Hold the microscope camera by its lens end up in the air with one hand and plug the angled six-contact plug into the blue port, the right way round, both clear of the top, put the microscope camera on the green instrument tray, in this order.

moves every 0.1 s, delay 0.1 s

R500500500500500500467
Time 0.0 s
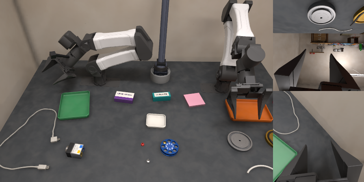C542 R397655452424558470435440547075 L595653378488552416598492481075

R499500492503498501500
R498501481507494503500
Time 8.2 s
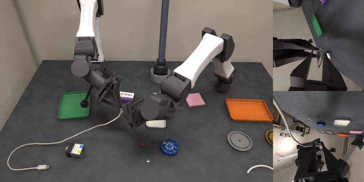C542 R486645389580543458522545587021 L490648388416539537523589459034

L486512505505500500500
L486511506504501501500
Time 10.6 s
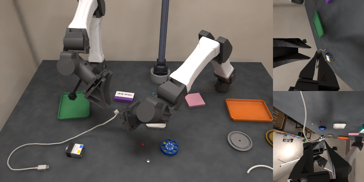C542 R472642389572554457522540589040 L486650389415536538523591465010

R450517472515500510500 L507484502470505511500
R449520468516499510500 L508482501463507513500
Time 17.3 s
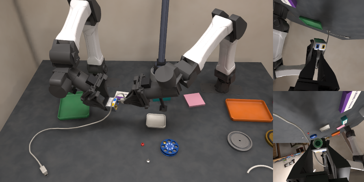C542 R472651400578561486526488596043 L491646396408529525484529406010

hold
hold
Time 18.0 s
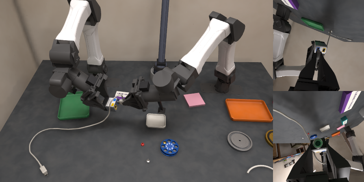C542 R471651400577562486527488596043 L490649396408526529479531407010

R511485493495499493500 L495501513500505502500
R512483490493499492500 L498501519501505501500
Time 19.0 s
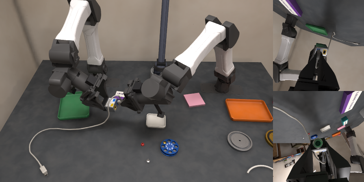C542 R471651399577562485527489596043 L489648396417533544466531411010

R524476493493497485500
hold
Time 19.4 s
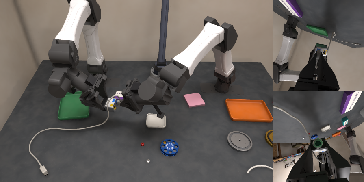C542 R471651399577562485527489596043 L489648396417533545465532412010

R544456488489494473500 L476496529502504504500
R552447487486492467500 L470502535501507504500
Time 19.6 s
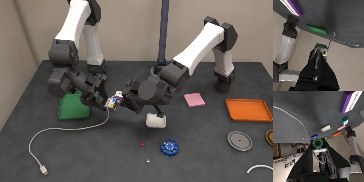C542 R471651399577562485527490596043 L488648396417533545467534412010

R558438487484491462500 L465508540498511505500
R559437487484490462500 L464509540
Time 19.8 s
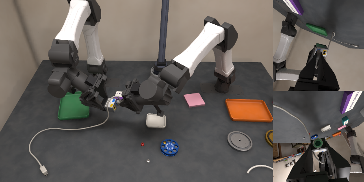C542 R472650399578561485527489596043 L488648397416533544469536412010

R558437488484490462500
L465508540498513506500
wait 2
R562433488483489459500 L461507545496514507500
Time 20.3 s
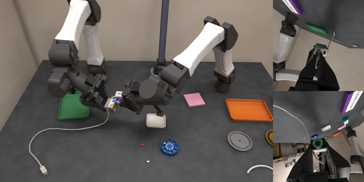C542 R472650399578561485527490596043 L488648397416533543469536412010

R564430488482489457500 L457506550495516508500
R564429489 L458506550495516508500
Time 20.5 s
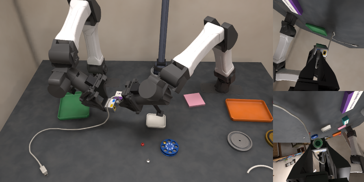C542 R472650398578560485527490596044 L487648397416533543469535412010

hold
hold
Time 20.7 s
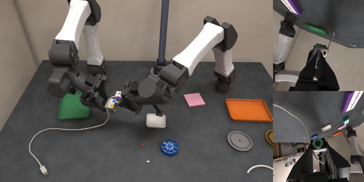C542 R472650398578560484527490596044 L487648397416534543469535412010

R555441492485490463500 L465502543497513509500
R547451493488492469500 L471500537497510509500
R539460495491494475500 L477499531498509508500
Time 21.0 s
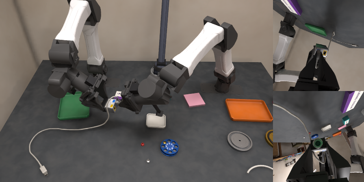C542 R472650398578561484527491596044 L487648397416533542470535412010

R532467495493496479500 L483497525498507506500
R524475495495497484500 L489496518498505504500
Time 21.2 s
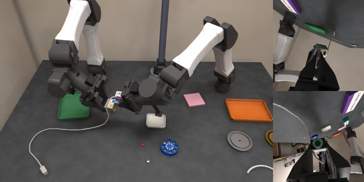C542 R471651399577562485526490596044 L487649397415532542470535411010

R515483497497499490500 L494496512499503503500
R506490498499500495500 L499496505500501501500
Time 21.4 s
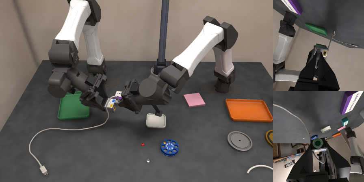C542 R471651399577563486526490596044 L487649397415532542470536411010

R498496499500501500500 L503496500501500500500
R496498499500501501500 L504496500
R498497499 L503495501
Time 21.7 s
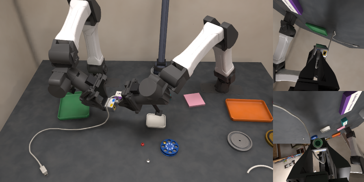C542 R470651400576563486527488596044 L487649397415532541470536411010

R502494498499500498500 L501495504
R505492497498500496500 L499495506500501501500
R506491496
R506491496498500496500
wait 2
L499495506500501501521
hold
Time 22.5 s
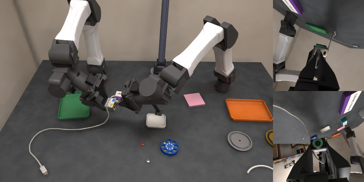C542 R471651400576563486527489596043 L487649397415532542470536412010

hold
hold
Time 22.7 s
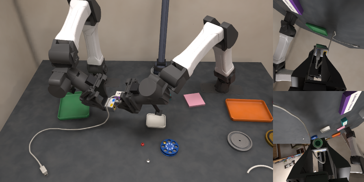C542 R471651400576563486527489596043 L487649397415532542470536412031

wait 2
R502493498498500497500 L510491498499501501500
R498494500498501499500 L522488492498499501500
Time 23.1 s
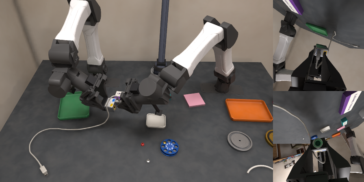C542 R470651400576563486527489596043 L487649397415532541471536411031

R491496507499501500500 L532485489498495499500
R480498516499504501500 L539483487496489496500
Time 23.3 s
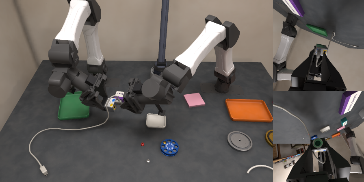C542 R470651400576563486527489596043 L491648396415533541471535411031

R469501526498511503500 L543483488495483491500
R463503532498517505500 L544483492493478488500
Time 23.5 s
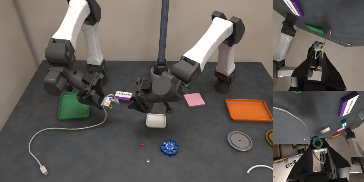C542 R465652403575565483531489595043 L499645393413537533480534408031

R458506534498523508500 L542485498494477487500
R454509534497527510500 L540488501495479487500
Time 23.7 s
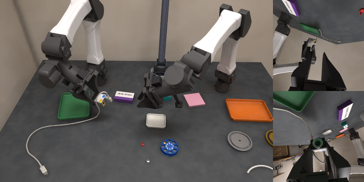C542 R457653410569567474542491590043 L506642391412544518495530405031

R451515534497529511500 L536492503496483489500
R451520532498529511500 L531494504498487491500
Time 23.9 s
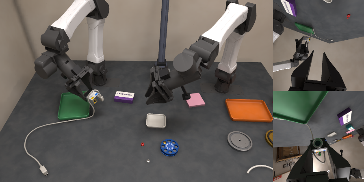C542 R448655416558572462558496582043 L512639391414550505509526404031

R456528528499526509500 L523497504499491494500
R465532524499521507500 L514498502
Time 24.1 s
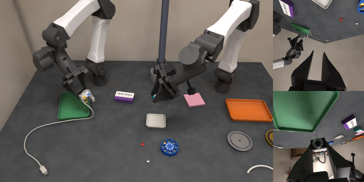C542 R439659422546575452571501570043 L517638391416555498517524404031

R473531519499515504500
R480526513499510503500
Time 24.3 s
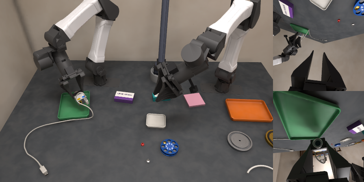C542 R433665427537577447579504561043 L518638391417555497519523404031

R487516506
R492509503500503500500
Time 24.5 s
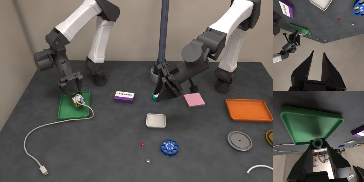C542 R429669429532577445582506556043 L518638391417555497519523404031

hold
hold
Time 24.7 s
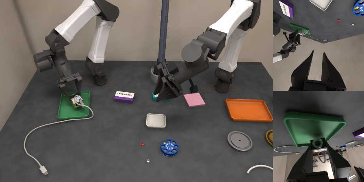C542 R428670430532577445583505555043 L518638391417555497519523404031

hold
R498505500499500502500
R497510502
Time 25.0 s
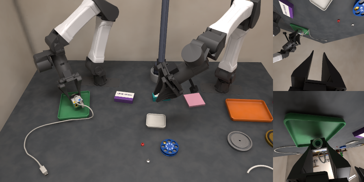C542 R428671430532577445583505555043 L518638391417555497519523404031

R496512502499500503500
R496510502
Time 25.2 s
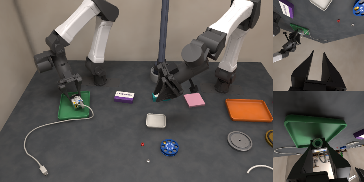C542 R428672430531577445583506555043 L518638391417555497519523404031

R495509501498500503500
R496508501
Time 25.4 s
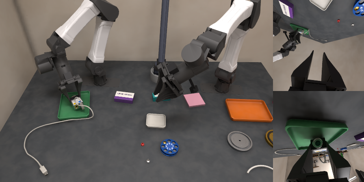C542 R427674430530578445583507555043 L518638391417555497519523404031

R497506500
R497504499499500501500
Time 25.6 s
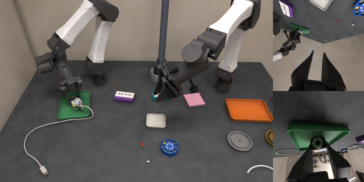C542 R427675431529578444583509555043 L518638391417555497519523404031

hold
hold
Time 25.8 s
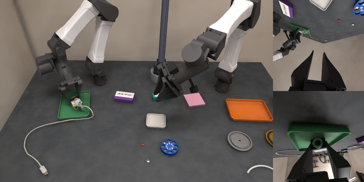C542 R427676431529578444583509555043 L518638391417555497519523404031

hold
hold
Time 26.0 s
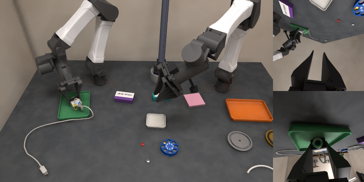C542 R426676430528578444583510555043 L518638391417555497519523404031

R499500499499500500520
R499498499499500501500
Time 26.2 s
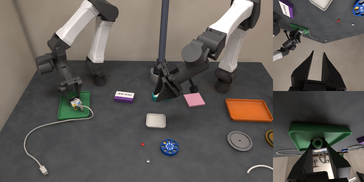C542 R426676430528578444583510555043 L518638391417555497519523404031

hold
R499498499
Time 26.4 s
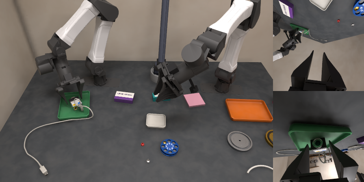C542 R426676430528577443583510555063 L518638391417555497519523405031

hold
R498498499
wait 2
R497485500499500501500
